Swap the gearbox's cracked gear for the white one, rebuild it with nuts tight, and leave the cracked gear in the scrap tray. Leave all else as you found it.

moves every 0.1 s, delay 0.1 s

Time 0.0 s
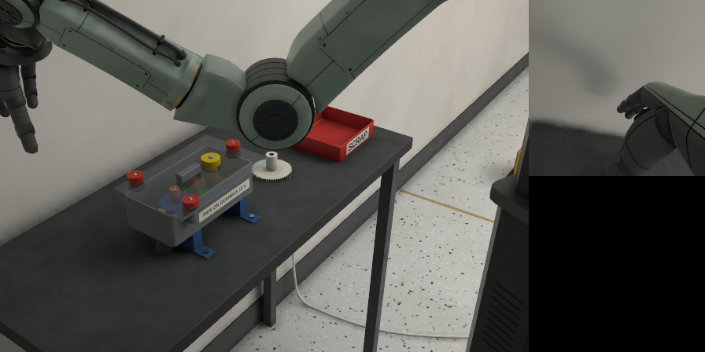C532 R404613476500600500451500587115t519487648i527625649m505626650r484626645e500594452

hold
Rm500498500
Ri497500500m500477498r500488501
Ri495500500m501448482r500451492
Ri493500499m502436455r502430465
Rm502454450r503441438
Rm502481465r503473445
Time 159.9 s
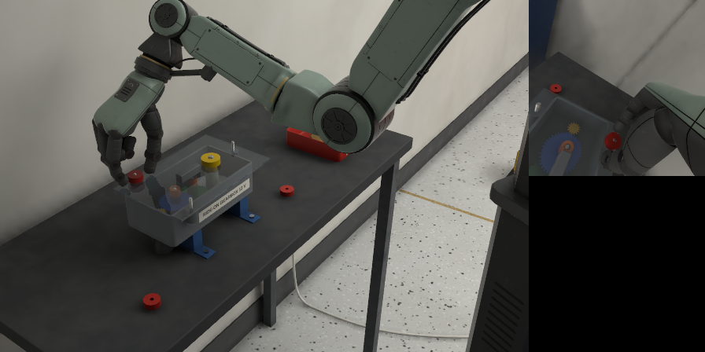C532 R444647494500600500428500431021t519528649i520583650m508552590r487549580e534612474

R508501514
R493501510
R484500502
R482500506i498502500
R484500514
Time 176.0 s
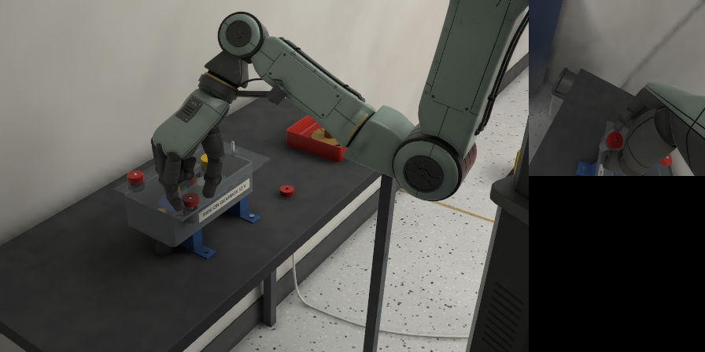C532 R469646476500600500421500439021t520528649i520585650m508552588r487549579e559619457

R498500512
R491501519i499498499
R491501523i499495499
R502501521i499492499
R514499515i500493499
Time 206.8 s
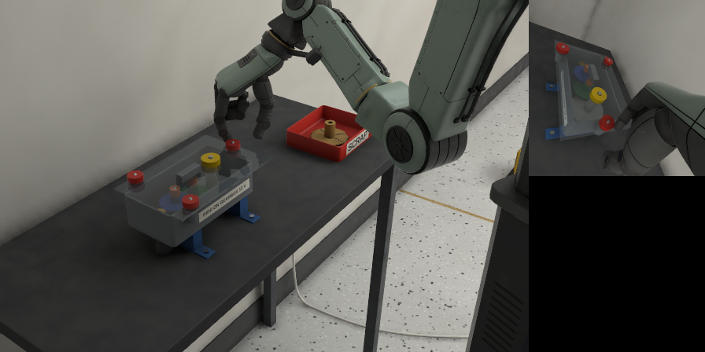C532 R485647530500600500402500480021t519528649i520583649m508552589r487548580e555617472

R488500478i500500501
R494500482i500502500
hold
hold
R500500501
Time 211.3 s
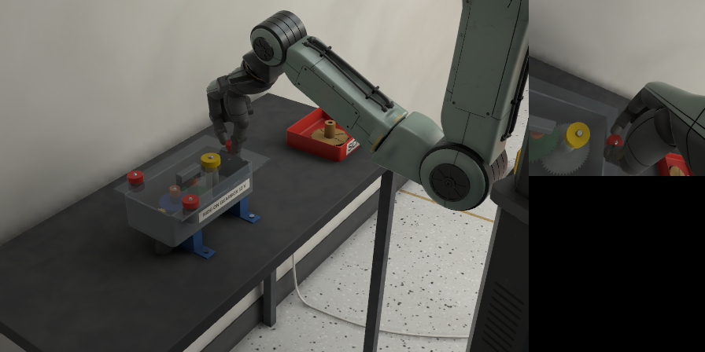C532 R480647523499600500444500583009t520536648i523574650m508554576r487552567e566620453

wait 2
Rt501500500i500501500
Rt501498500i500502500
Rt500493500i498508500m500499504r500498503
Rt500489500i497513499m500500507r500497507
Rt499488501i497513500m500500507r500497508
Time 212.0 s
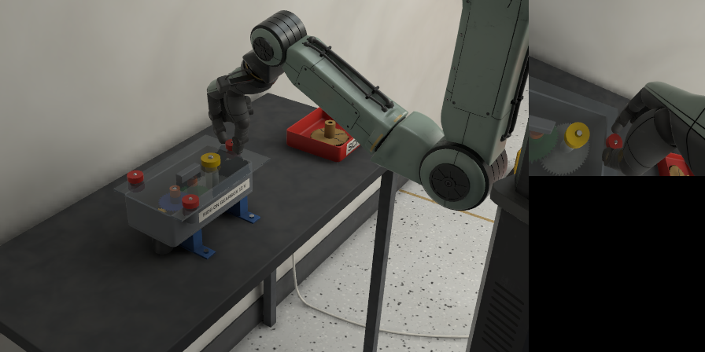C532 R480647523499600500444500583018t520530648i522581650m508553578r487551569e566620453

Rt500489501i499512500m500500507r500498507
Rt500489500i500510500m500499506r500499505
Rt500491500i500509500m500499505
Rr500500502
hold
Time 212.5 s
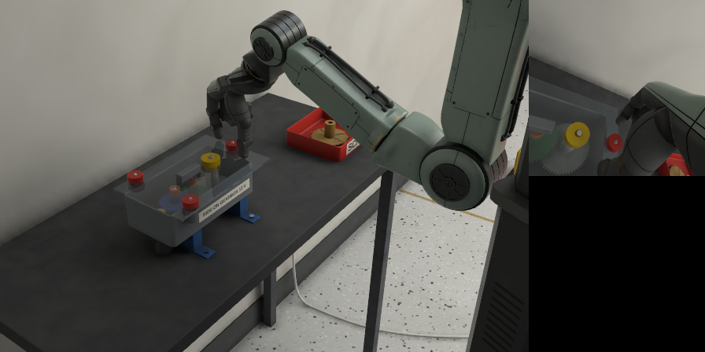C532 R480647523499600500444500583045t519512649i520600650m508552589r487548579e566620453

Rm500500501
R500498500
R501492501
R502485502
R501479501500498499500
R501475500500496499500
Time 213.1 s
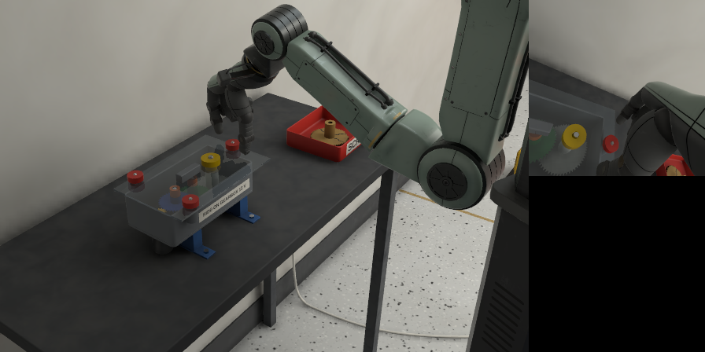C532 R481643523499600500444499583046t519511649i520600650m508552590r487548579e565620454

R500472500500492500500
R500471500499487500500
R500472500499486500500
R500474501500487500500
R500480500500490500500
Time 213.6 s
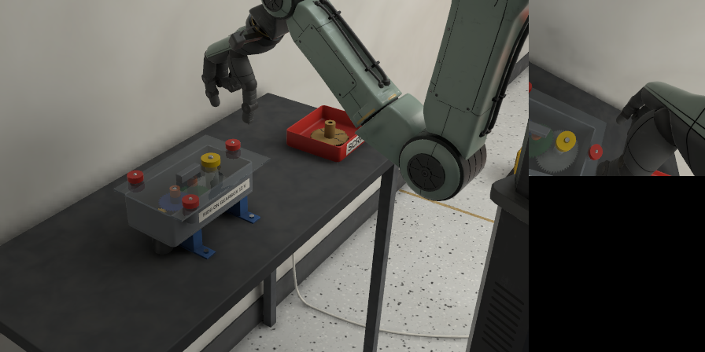C532 R481627523500600500429500570046t519511649i520600650m508552590r487548579e558619460

R500487500500494500500
R500494500
R500498500499499499500
hold
R499501500500500500500
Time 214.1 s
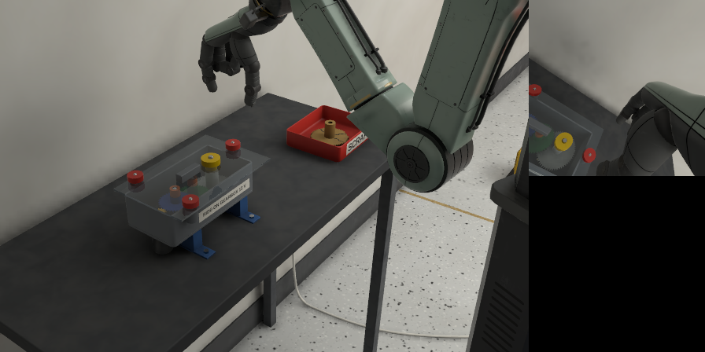C532 R481621523500600500423500564046t519511649i520600650m508552590r487548579e556619463

hold
R500500500
hold
hold
R500500501
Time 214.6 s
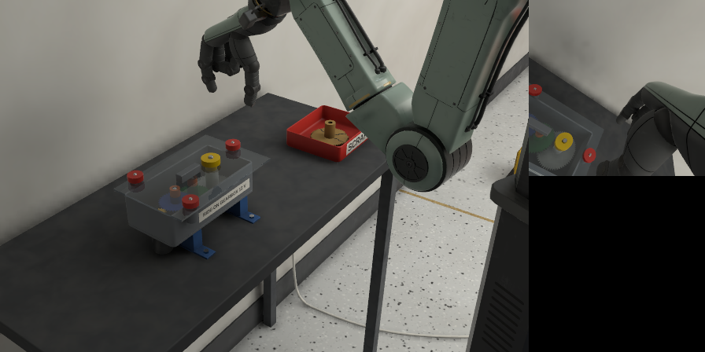C532 R481622524500600500423500564046t519511649i520600650m508552590r487548579e556619463

hold
hold
hold
hold
hold
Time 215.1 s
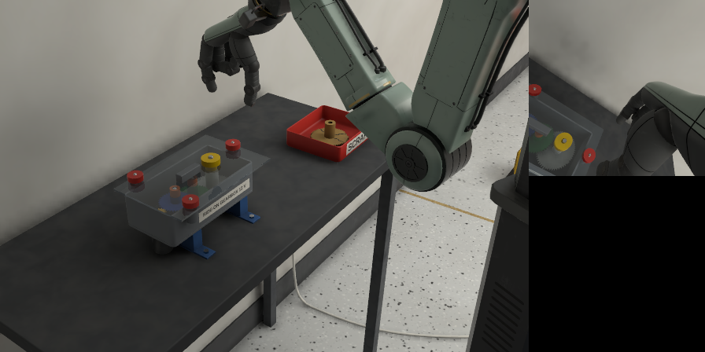C532 R481622524500600500423500564046t519511649i520600650m508552590r487548579e556619463

done
